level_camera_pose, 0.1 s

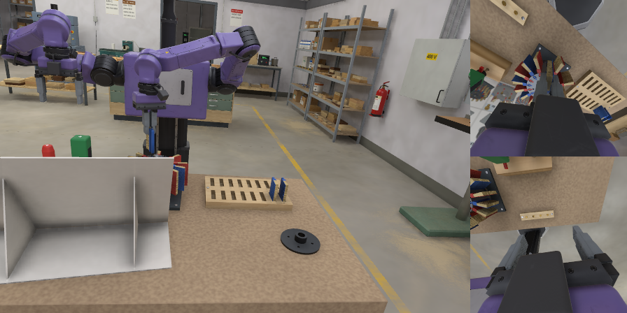R -523 226 951, 0 100 0, -98 0 -19, 94. L -254 305 970, 1 100 0, 86 -1 51, 11. Base. Camera 515, 4 36 93, 99 -10 0
R369557488500600500402500481094 L437576492501600500586499551011 B500500500

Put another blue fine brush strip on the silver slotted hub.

R369556488 L436577493500600500586500551000
